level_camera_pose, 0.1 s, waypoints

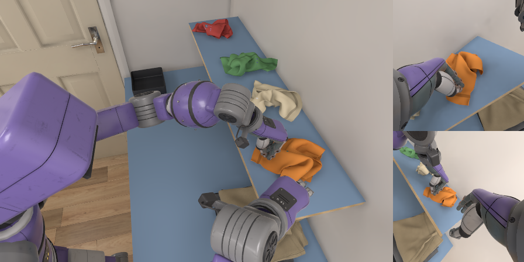R 153 506 223, 19 97 18, 71 -26 65, 55, tips 14 12 124, 21 82 125, 4 82 125, -13 82 121. L 176 577 402, 2 100 0, -99 2 -15, 0, tips 14 -45 123, 23 -52 126, 4 -49 125, -13 -51 122. Base. Camera 1700, -2 76 65, 100 3 0
R538626306519597518571474565055t500500500i500500500m500500500r500500500 L544644351502600500401502485000t500500500i500500500m500500500r500500500 B500500500

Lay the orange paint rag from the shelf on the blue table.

R538626306519597517572475565055 L544645350502600500401502485024t499523501i501482501m498481502r500480501
